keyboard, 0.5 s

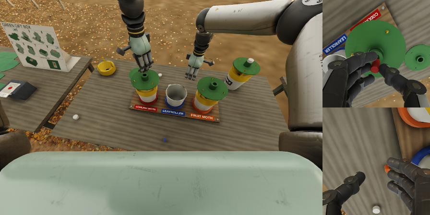R 196 500 531, 0 100 0, -41 0 -91, 37, tips 0 -28 145, 23 26 146, 0 27 147, -23 26 146. L -91 353 428, -1 100 0, -67 0 74, 11, tips 0 13 145, 23 -7 144, 0 -15 148, -23 -8 145. Base. Head 0 60. Camera 626, 0 87 50, 100 0 0

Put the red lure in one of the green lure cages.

R> x1 L> d3 f10 w1 x11
